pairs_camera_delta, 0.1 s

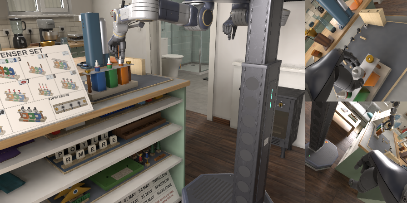R 511 -415 1674, 3 95 31, -67 25 -70, 18, tips 15 24 124, 15 70 126, 7 43 74, -10 40 66, -21 39 59. L -160 -212 1301, 3 95 31, 41 27 -87, 37, tips 14 -21 124, 24 -73 125, 6 -73 125, -10 -41 62, -22 -40 56. Base. Camera 1247, -3 -95 -32

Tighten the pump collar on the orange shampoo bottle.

R: position x=+0 y=+1 z=+0 rotation rx=+0.0 ry=+0.0 rz=+0.0 grip=-1 thumb thumb_x=+0 thumb_y=+0 thumb_z=+0 index index_x=+0 index_y=+0 index_z=+0 middle middle_x=+0 middle_y=+0 middle_z=+0 ring ring_x=+0 ring_y=+0 ring_z=+0 little little_x=+0 little_y=+0 little_z=+0 | L: position x=+0 y=+0 z=+0 rotation rx=-0.6 ry=-16.6 rz=-5.6 grip=-1 thumb thumb_x=+0 thumb_y=+0 thumb_z=+0 index index_x=+0 index_y=+0 index_z=+0 middle middle_x=+0 middle_y=+0 middle_z=+0 ring ring_x=+0 ring_y=+0 ring_z=+2 little little_x=+1 little_y=+0 little_z=+1 | base forward=+0 left=+0 turn_left=+0.0
